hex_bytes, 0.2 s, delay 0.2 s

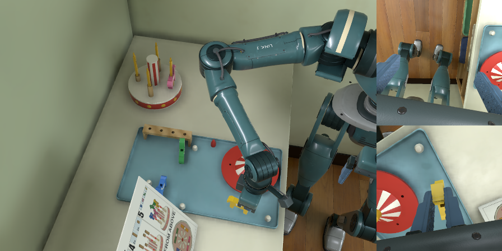R 163 969 423, 0 100 1, -44 1 -90, 15. L 420 809 392, 0 100 0, -91 0 40, 110. Base. Camera 1870, -1 82 58, 100 1 0

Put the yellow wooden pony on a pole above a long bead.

7987B27AA80180488CFFF800800800800800800000800800800
